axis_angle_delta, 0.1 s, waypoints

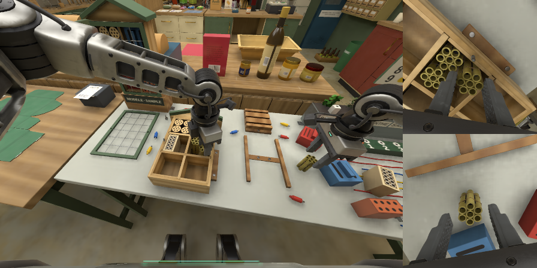R 347 -363 72, 0 0 -100, 98 -18 0, 50. L 374 -11 89, -1 0 -100, -94 -35 1, 35. Base. Head 0 49. Camera 118 0 443, 66 0 -75, 0 -100 0

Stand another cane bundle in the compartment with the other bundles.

right position: 0.0 0.0 -0.9; rotation: 0.09 -0.98 0.19 0.1
left position: 0.0 0.0 -0.7; rotation: 0.60 -0.80 -0.07 0.7; gripper: 2.9
base: 0.0 0.0 0.0
head: 0.0 -0.1
